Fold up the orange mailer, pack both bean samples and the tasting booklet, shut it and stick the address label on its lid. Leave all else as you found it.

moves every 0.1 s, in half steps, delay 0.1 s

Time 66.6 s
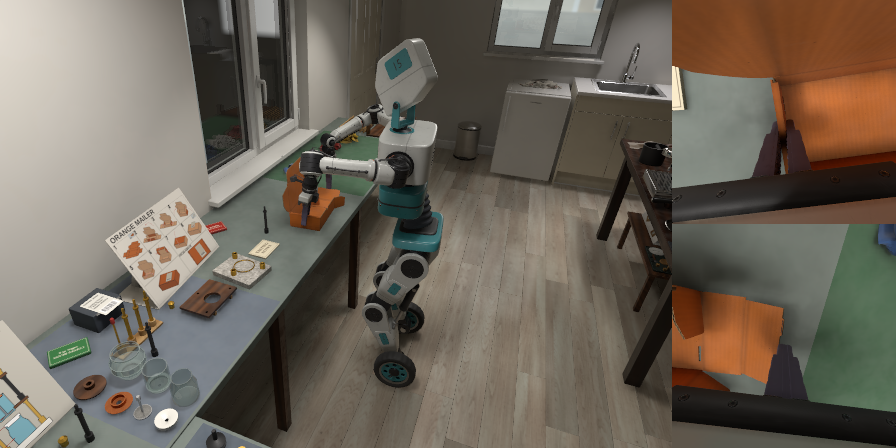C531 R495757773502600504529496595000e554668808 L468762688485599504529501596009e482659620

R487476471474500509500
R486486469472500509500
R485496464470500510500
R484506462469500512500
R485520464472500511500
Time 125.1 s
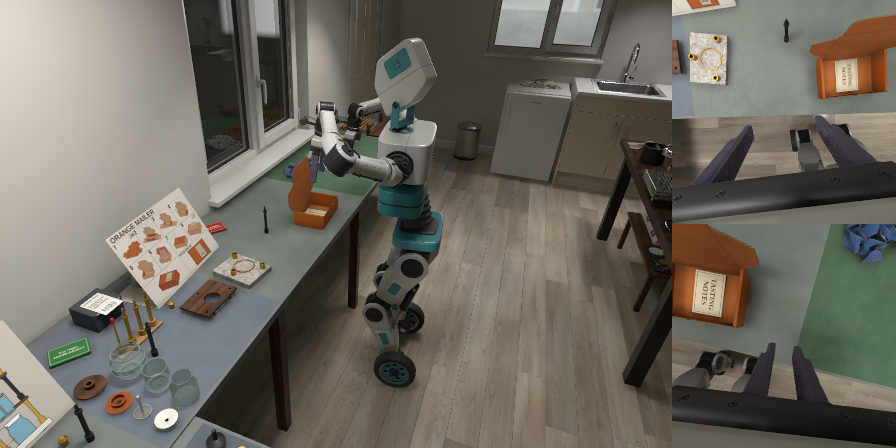C531 R518718766487599504527500596028e581653816 L486684650487599504527500596099e507636576

B505500478
B509500463
R501502502 B513499450
L499500504 B515499440
B516499434
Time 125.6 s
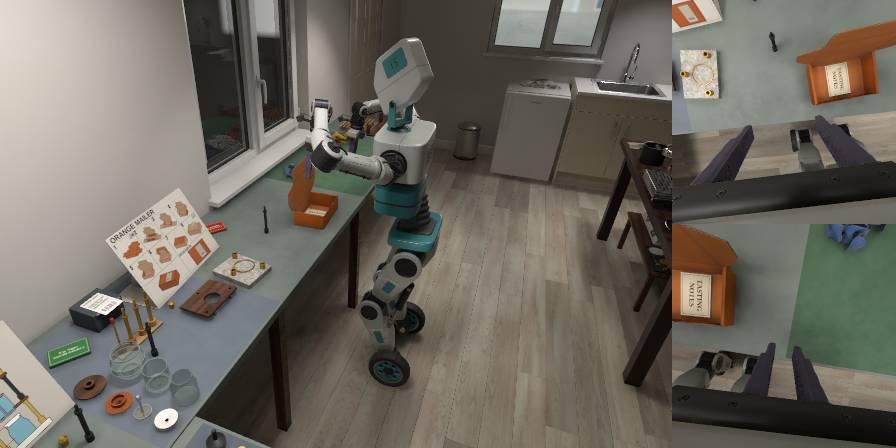C531 R524718774488599505536500593028e592653817 L480684661487599505536500593099e493636586

L499500502500502500500 B517499431
B517499431
L500500500 B516499435
B514499444
B511500455
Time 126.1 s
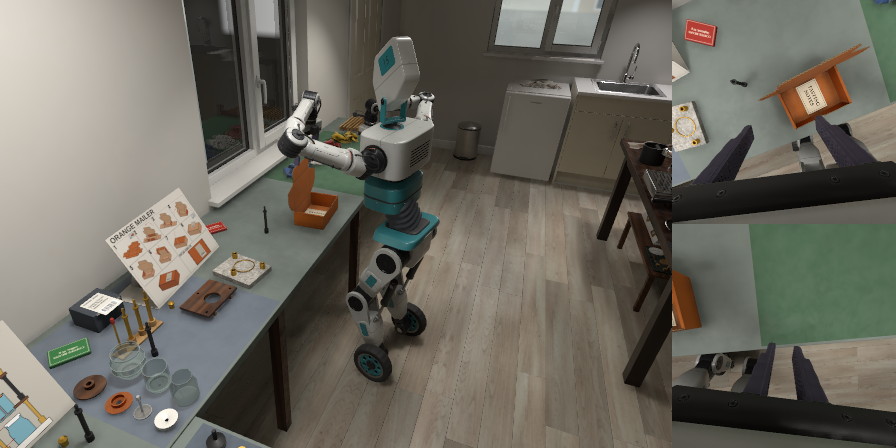C531 R544718792489599508561500579028e623653813 L470684697490599508561500579099e460636623

L501500498 B507500468
B504500483
L501500496
R498498499
hold
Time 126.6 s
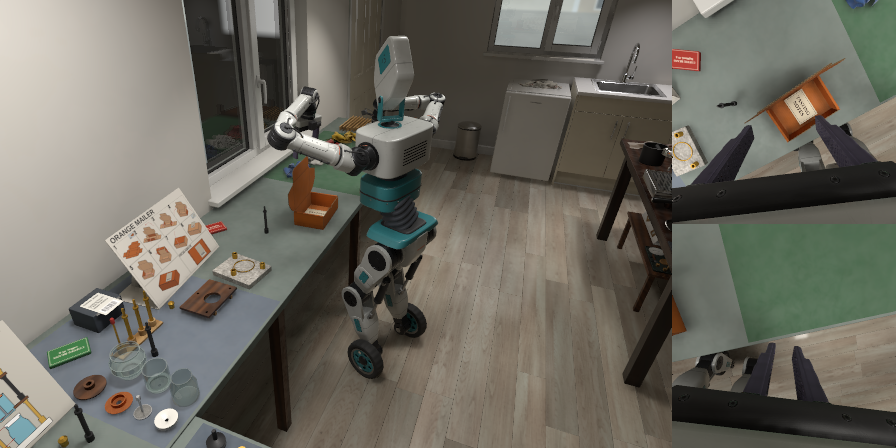C531 R551718796490599509567500574028e629653811 L469684707490599509568500573099e455636631

L500500500500498500500
hold
hold
hold
L455500491501486502500
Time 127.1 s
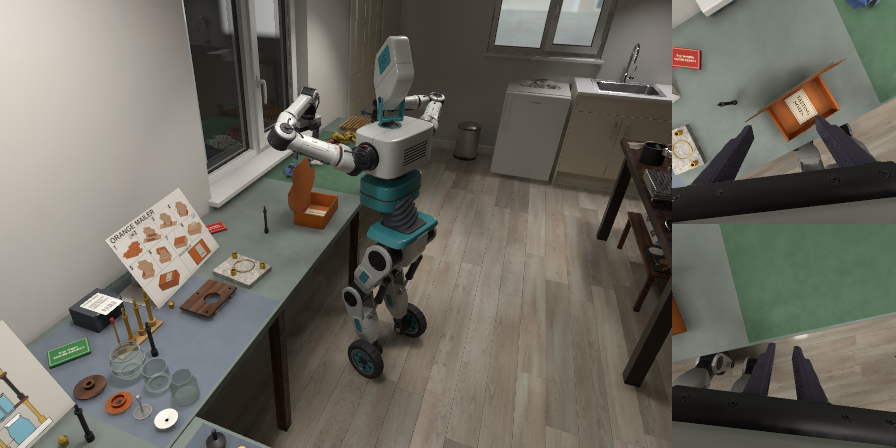C531 R550718796490599509567500574028e629653812 L469684706490599509567500574099e455636631

L407500481503472505500
L390500476503468505500
L392500477503468505500
L394500478502468507500e501512484
L392500479502466507500e501506490
